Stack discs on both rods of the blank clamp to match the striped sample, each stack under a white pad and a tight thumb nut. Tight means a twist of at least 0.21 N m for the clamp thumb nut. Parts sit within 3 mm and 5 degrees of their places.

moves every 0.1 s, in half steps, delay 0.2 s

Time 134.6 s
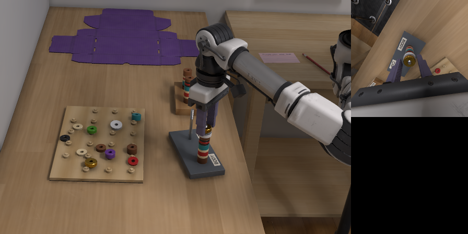C532 R525694544500600500446500416038e591659488

hold
R500500500500458500500
R500500500500414500500e512470500
R500500500500388500500e526430505
R500500500500386500500e528420509
R502500500500386500500
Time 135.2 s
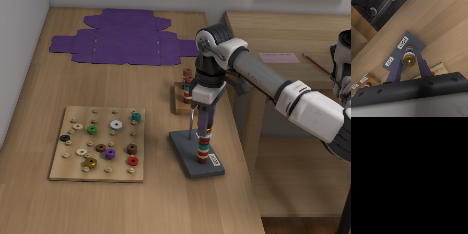C532 R525694544500600500480500402038e594653488

R500500500500388500500e510472504
R500500500500388498500
R500500500500388498500
R500500500500386500500
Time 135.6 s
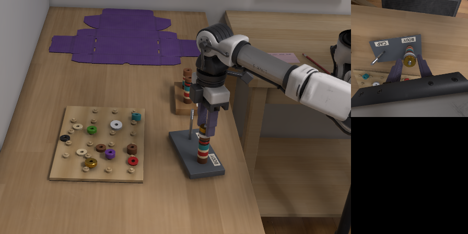C532 R525695544500600500555500416038e596644490

R500500498500386500500e512474506
R500500500500386500500e502504498
R500500500500388500500e500506498
R500500502500388500500e496514496
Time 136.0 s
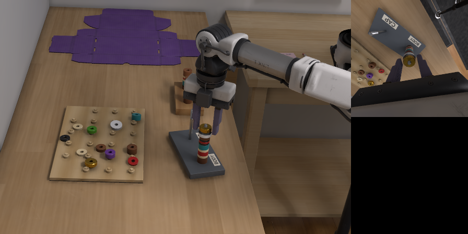C532 R525695544500600500595500470038e598638491

R500500500500388500500
R500500500500386500500e500502500
R500500498500386498500e500500500
R500500500500386498500e500498500
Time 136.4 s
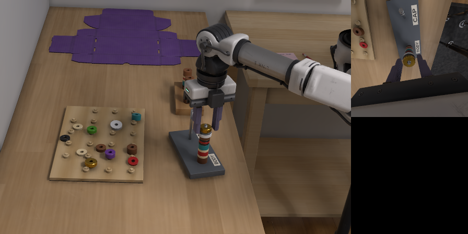C532 R525695544500600500584500554038e598639491

R500500500500388498500e500500500
R500500500500388500500e502500500
R500500500500388500500e498508498
R500500500498386500500e500492502
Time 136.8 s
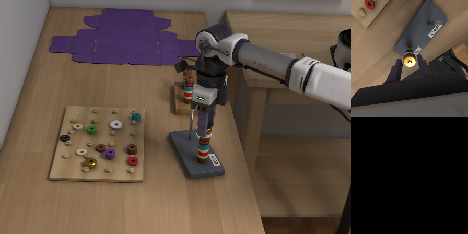C532 R525695544500600500522500598038e598640491

R500500502498386498500e496502500
R500500500500386498500e500496502
R500500500500388500500e500504500
R500500498500388500500e502496502
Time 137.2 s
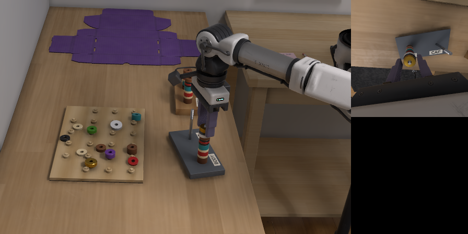C532 R525695544500600500455500589038e598639491

R500500502500388500500e498506498
R500500500500386498500e498502500
R500500500500386498500
R500500498498386498500e508466512
